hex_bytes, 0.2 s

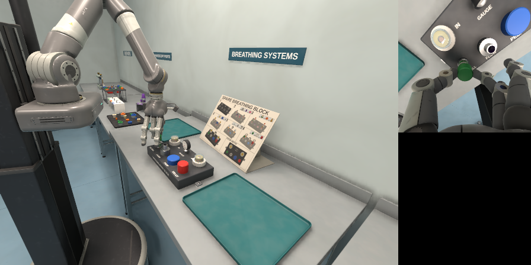R -188 371 828, -1 100 -4, -16 -4 -99, 29, tips 0 -26 175, 30 95 176, 0 26 177, -30 94 176. Base. Camera 487, 2 39 92, 100 -4 0

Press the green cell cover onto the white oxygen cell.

7FC7F980E800800800E88800800800800800800800800800800800800800800800
